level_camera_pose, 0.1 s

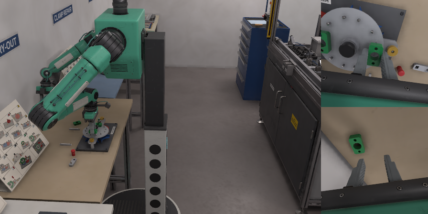R -738 942 1997, -5 95 -31, 98 -1 -19, 38. L -360 908 1617, 1 100 0, -6 0 -100, 25. Base. Camera 1009, 0 43 90, 100 -1 0
R315735749495595469598499481038 L410727654501600500494500400025 B500500500

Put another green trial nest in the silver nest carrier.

R309740754494594467598499480038 L410727654501600500494500400000
